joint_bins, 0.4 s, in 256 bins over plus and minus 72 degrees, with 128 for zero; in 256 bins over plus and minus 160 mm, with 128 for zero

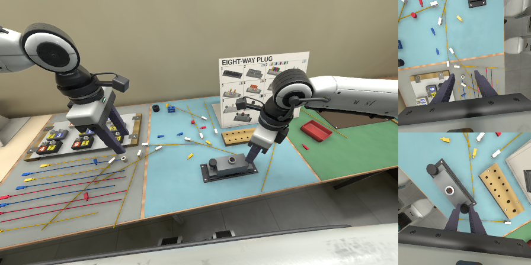R joints 93 56 -95 126 -90 87 21, 363 -212 80, 0 0 -100, 75 -66 0, 25. L joints 118 47 -113 112 107 -82 -26, 421 210 147, 0 0 -100, -100 -7 0, 61. Torso joints 281. Base. Head -6 50. Camera 147 -8 484, 64 -6 -76, -10 -100 0

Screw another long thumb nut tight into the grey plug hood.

128 128 128 128 128 128 128 80 125 131 126 128 124 130 125 65 128 128 128 128 128 128
